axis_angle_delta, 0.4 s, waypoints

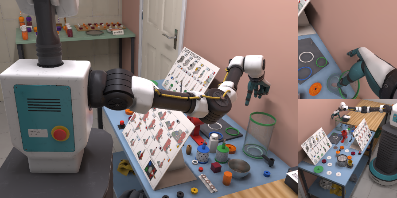R 411 -769 243, 0 0 -100, 72 -70 0, 96, tips 15 -12 123, 23 102 125, 6 106 126, -10 41 66, -21 39 60. Base. Camera -750 -232 822, 89 -5 -45, -4 -100 4

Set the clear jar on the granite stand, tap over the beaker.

position: -3.8 -1.5 -0.6; rotation: 0.00 -0.04 1.00 9.5; thumb: 0.0 0.0 0.0; index: 0.0 0.3 -0.1; middle: 0.0 0.0 0.0; ring: 0.0 0.0 0.0; little: 0.0 0.0 0.0
base: 0.0 0.0 0.0
